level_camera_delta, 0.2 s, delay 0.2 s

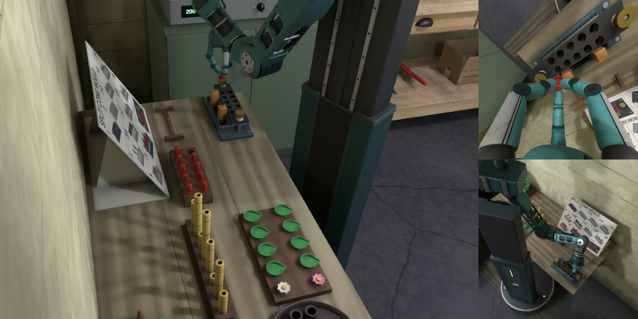R -9 775 1367, -1 100 0, -76 0 -65, 9, tips 0 -13 152, 11 6 152, -11 7 152. Base. Camera 1741, 4 64 77, 100 -6 0

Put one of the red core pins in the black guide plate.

R500513501500501500491t500506497i492495495m508496496 B500500500
